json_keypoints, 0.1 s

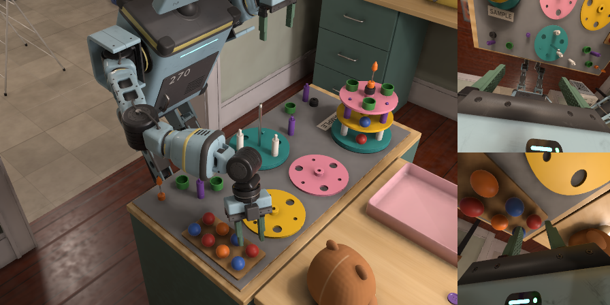R 719 -359 69, 26 -16 -95, 50 86 0, 45. L 426 74 396, 0 0 -100, 0 -100 0, 110. Base. Camera 1229 -957 1022, -53 55 -65, 72 69 -1
{"right": {"points": [687.4, -340.4, 183.4, 702.7, -387.3, 69.3, 735.6, -330.9, 69.2]}, "left": {"points": [426.0, 74.0, 515.6, 426.4, 8.6, 395.8, 426.3, 138.6, 395.4]}, "base": [0.0, 0.0, 0.000]}

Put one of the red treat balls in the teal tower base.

{"right": {"points": [686.6, -339.4, 183.9, 702.2, -386.3, 69.8, 735.2, -330.0, 69.8]}, "left": {"points": [425.8, 74.1, 515.6, 426.2, 8.7, 395.9, 426.1, 138.7, 395.4]}}
